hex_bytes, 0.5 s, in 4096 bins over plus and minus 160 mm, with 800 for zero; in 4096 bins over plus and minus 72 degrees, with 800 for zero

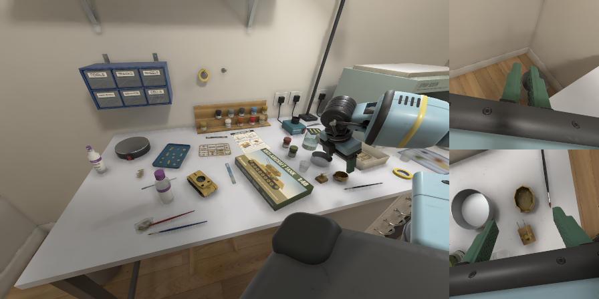R 403 351 430, 44 89 9, 23 -2 -97, 78. L -476 265 42, -82 42 39, 43 0 90, 11. Base. Head -45 35. Camera 447, 0 57 82, 100 0 0

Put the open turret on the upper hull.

8408068357E981686F49A800800800800800800E58800800800800800
